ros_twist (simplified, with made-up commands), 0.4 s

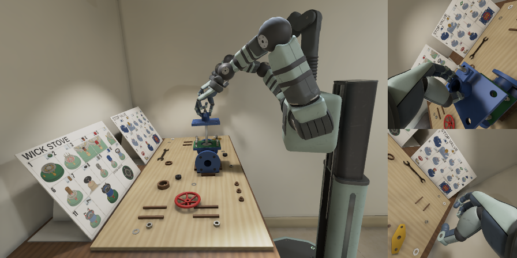R 560 -287 300, 0 -1 -100, 97 22 0, 28, tips 13 12 91, 13 67 91, 5 37 62, -8 34 56. L 467 80 269, 0 2 -100, -98 -17 0, 26, tips 11 -20 104, 22 -59 105, 6 -58 106, -8 -31 50. Base. Camera 231 913 417, 32 -91 -24, -95 -32 -6

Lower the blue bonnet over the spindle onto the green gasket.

right_twist: {linear: {x: 0.000, y: 0.000, z: 0.000}, angular: {x: 0.00, y: 0.00, z: 0.00}}
right_gripper: {position: 0.028}
right_thumb: {thumb_x: 0.000, thumb_y: 0.000, thumb_z: 0.000}
right_index: {index_x: 0.000, index_y: 0.000, index_z: 0.000}
right_middle: {middle_x: 0.000, middle_y: 0.000, middle_z: 0.000}
right_ring: {ring_x: 0.000, ring_y: 0.000, ring_z: 0.000}
left_twist: {linear: {x: 0.000, y: 0.001, z: -0.021}, angular: {x: 0.00, y: 0.00, z: 0.00}}
left_gripper: {position: 0.011}
left_thumb: {thumb_x: 0.000, thumb_y: 0.000, thumb_z: 0.000}
left_index: {index_x: 0.000, index_y: 0.000, index_z: 0.000}
left_middle: {middle_x: 0.000, middle_y: 0.000, middle_z: 0.000}
left_ring: {ring_x: 0.000, ring_y: 0.000, ring_z: 0.000}
cmd_vel: {linear: {x: 0.000, y: 0.000}, angular: {z: 0.000}}
